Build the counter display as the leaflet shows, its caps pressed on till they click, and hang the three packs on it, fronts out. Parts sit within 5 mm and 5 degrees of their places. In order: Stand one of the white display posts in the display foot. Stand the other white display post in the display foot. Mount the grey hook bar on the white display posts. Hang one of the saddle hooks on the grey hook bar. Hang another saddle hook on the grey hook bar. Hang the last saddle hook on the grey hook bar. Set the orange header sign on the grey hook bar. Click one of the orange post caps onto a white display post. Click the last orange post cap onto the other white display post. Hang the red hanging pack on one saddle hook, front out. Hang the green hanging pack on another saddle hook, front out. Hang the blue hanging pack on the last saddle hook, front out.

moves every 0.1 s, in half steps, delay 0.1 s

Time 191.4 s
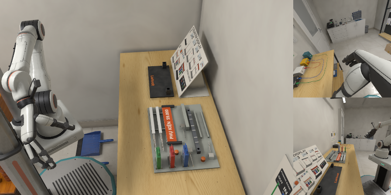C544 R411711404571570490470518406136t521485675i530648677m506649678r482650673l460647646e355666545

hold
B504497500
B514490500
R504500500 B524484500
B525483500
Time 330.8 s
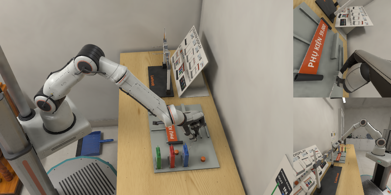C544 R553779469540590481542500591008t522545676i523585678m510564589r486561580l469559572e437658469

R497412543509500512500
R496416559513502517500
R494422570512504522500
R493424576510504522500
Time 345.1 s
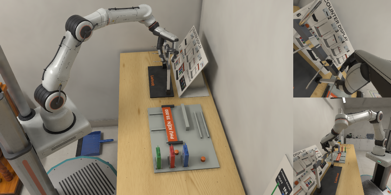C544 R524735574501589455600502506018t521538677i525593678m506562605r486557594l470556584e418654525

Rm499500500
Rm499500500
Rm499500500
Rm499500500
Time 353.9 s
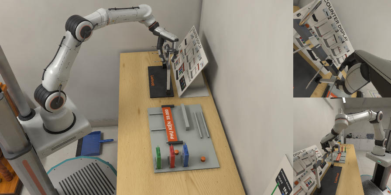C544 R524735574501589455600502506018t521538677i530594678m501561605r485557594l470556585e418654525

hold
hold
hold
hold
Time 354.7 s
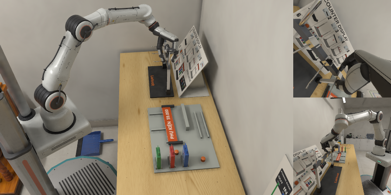C544 R524735574501589455600502506018t521538677i530594678m501561605r485557594l470556585e418654525

hold
hold
hold
hold
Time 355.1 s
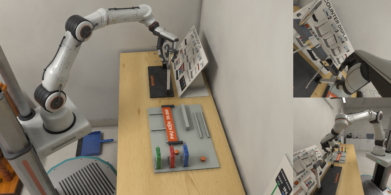C544 R524735574501589455600502506018t521538677i530594678m501561605r485557594l470556585e418654525

hold
hold
hold
hold
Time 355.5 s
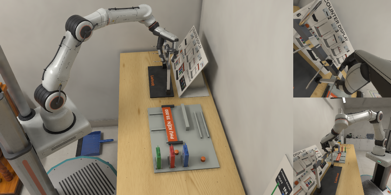C544 R524735574501589455600502506018t521538677i530594678m501561605r485557594l470556585e418654525

Rr499500500
hold
hold
hold
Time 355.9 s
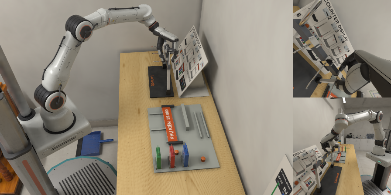C544 R524735574501589455600502506018t521538677i530594678m501561605r484557594l469556585e418654525

hold
hold
hold
hold
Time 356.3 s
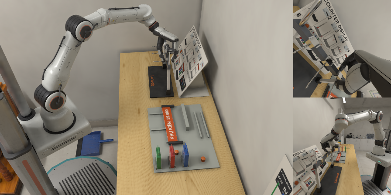C544 R524735574501589455600502506018t521538677i530594678m501561605r484557594l469556585e418654525

hold
hold
hold
hold
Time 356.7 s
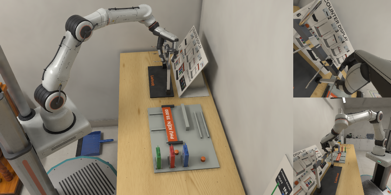C544 R524735574501589455600502506018t521538677i530594678m501561605r484557594l469556585e418654525

hold
hold
hold
hold
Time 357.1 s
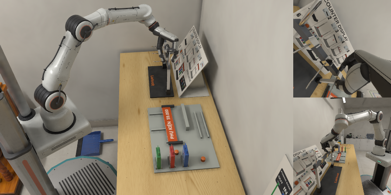C544 R524735574501589455600502506018t521538677i530594678m501561605r484557594l469556585e418654525

hold
hold
Rr501500500
hold
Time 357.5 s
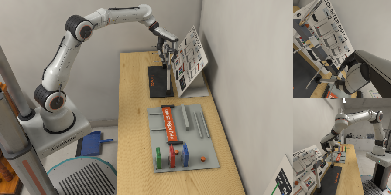C544 R524735574501589455600502506018t521538677i530594678m501561605r485557594l469556585e418654525

hold
hold
hold
hold
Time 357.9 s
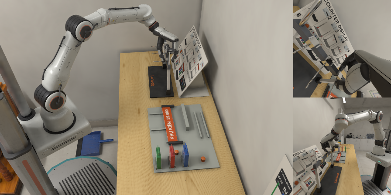C544 R524735574501589455600502506018t521538677i530594678m501561605r485557594l470556585e418654525

hold
hold
hold
hold
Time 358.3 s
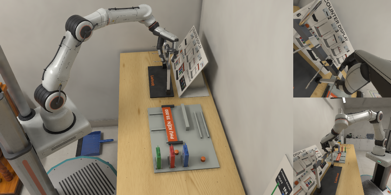C544 R524735574501589455600502506018t521538677i530594678m501561605r485557594l470556585e418654525

hold
hold
hold
hold
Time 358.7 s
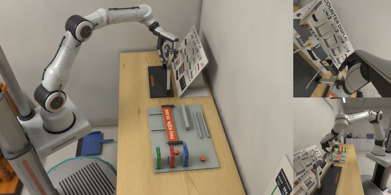C544 R524735574501589455600502506018t521538677i530594678m501561605r485557594l470556585e418654525

hold
hold
hold
hold
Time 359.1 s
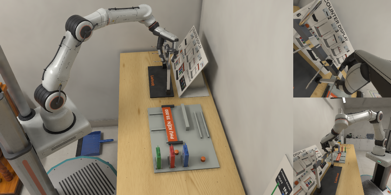C544 R524735574501589455600502506018t521538677i530594678m501561605r485557594l470556585e418654525

hold
Rr499500500
hold
hold
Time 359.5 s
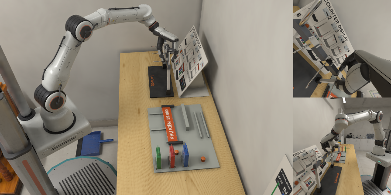C544 R524735574501589455600502506018t521538677i530594678m501561605r484557594l470556585e418654525

hold
hold
hold
hold
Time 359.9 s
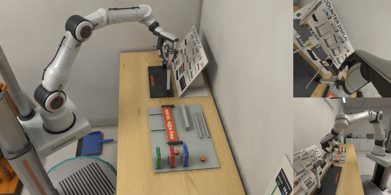C544 R524735574501589455600502506018t521538677i530594678m501561605r484557594l469556585e418654525

hold
hold
hold
hold
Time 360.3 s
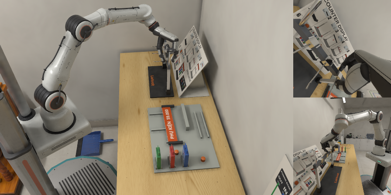C544 R524735574501589455600502506018t521538677i530594678m501561605r484557594l469556585e418654525

hold
hold
hold
hold
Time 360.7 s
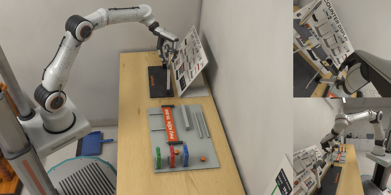C544 R524735574501589455600502506018t521538677i530594678m501561605r484557594l469556585e418654525

hold
hold
hold
hold
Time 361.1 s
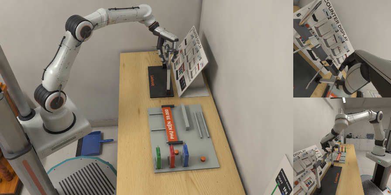C544 R524735574501589455600502506018t521538677i530594678m501561605r484557594l469556585e418654525

Rr501500500
hold
hold
hold
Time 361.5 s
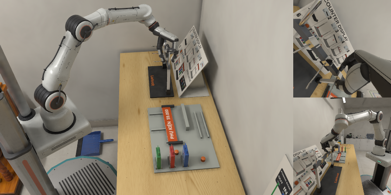C544 R524735574501589455600502506018t521538677i530594678m501561605r485557594l470556585e418654525

hold
hold
hold
hold
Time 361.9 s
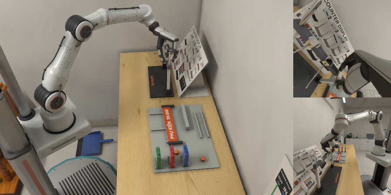C544 R524735574501589455600502506018t521538677i530594678m501561605r485557594l470556585e418654525

hold
hold
hold
hold
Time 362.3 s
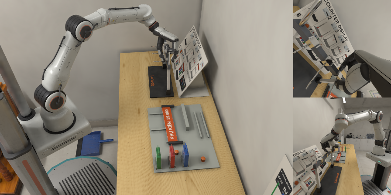C544 R524735574501589455600502506018t521538677i530594678m501561605r485557594l470556585e418654525

hold
hold
hold
hold
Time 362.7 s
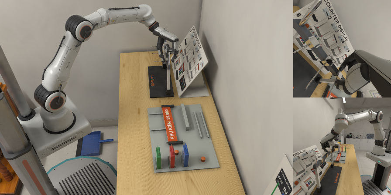C544 R524735574501589455600502506018t521538677i530594678m501561605r485557594l470556585e418654525

hold
hold
Rr499500500
hold
